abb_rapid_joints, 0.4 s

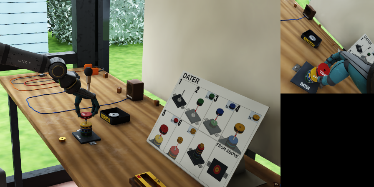R joints 62 0 37 108 4 35 -6, 468 -178 898, 0 0 -100, 93 -38 0, 36, tips 13 14 104, 20 63 105, 6 63 105. Torso joints 369. Base. Camera -360 -1284 1459, 67 67 -33, 71 -70 4
MoveAbsJ [62.5,0.2,36.5,108.2,3.6,34.8,-6.2], vmax, fine, tool0;
g_MoveTo 36.4;
Set_thumb [13.1,13.7,104.5];
Set_index [19.9,62.8,105.3];
Set_middle [5.6,62.6,104.8];
Set_torso [369.4];
Set_base [0.0,0.0,0.0];

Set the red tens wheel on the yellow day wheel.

MoveAbsJ [62.3,0.7,36.5,109.4,2.6,33.1,-5.0], vmax, fine, tool0;
g_MoveTo 21.5;
Set_thumb [14.1,28.0,102.3];
Set_index [19.1,56.1,104.1];
Set_middle [5.5,55.6,103.0];
Set_base [0.1,-0.1,0.0];
